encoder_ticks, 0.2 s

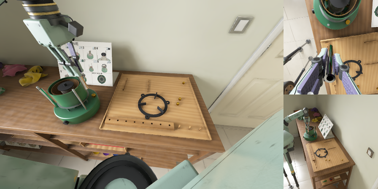R joints -63 119 56 97 52 115 80, 606 22 316, 0 -1 -100, 74 -68 0, 14. Torso joints 606. Base. Head -28 46. Camera 227 -38 506, 61 -33 -72, -47 -88 0
1336,3405,2680,3152,2644,3360,2959,14,606,0,0,2048,1730,2572

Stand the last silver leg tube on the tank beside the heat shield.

1322,3414,2729,3084,2683,3360,3071,8,606,0,0,2048,1730,2572
